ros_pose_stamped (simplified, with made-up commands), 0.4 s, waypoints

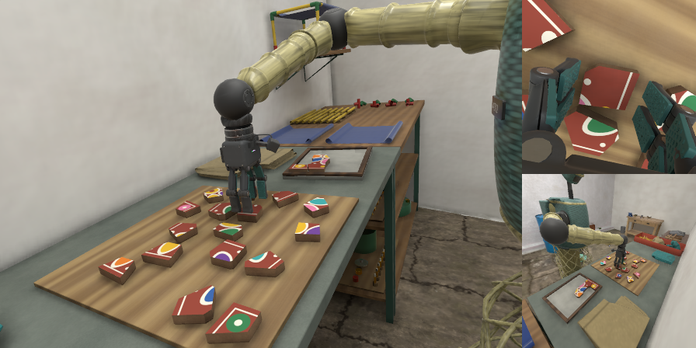R 659 -40 57, 0 0 -100, 4 100 0, 69. Base. Camera 328 579 344, 41 -86 -31, -91 -38 -13
pose: {position: {x: 0.6590, y: -0.0403, z: 0.0567}, orientation: {x: 0.019, y: 1.000, z: 0.000, w: 0.001}}
gripper: {position: 0.0694}
base: {forward: 0.0000, left: 0.0000, turn_left: 0.000}

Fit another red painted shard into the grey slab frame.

pose: {position: {x: 0.6599, y: -0.0413, z: 0.0369}, orientation: {x: 0.019, y: 1.000, z: 0.000, w: 0.001}}
base: {forward: 0.0001, left: 0.0000, turn_left: 0.000}
